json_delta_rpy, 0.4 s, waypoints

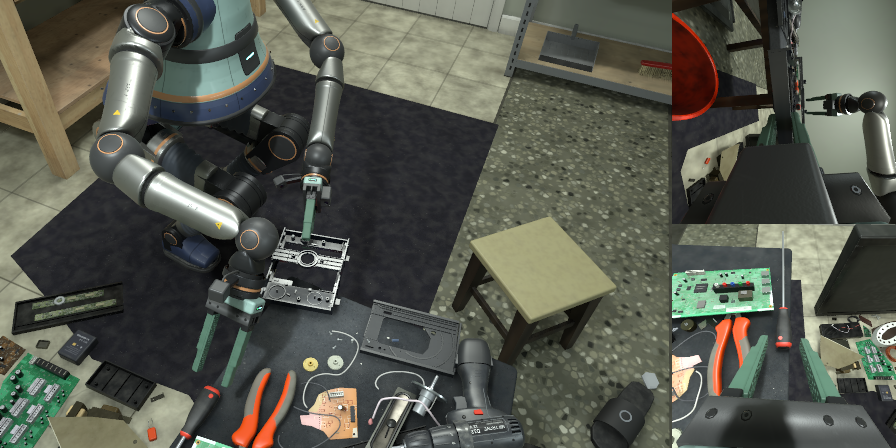R 446 -678 62, -3 -68 -74, -100 7 -3, 47. L 441 -317 14, 31 -94 -16, 3 -15 99, 20. Camera 766 -1006 865, -24 64 -73, 92 39 4

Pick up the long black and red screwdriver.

{"right": {"position": {"x": 1.3, "y": -15.1, "z": -1.3}, "rotation": {"roll": -2.3, "pitch": 1.4, "yaw": 3.8}}, "left": {"position": {"x": -0.2, "y": 0.0, "z": 0.4}, "rotation": {"roll": -0.2, "pitch": -0.1, "yaw": 0.0}, "grip": 0.01}}
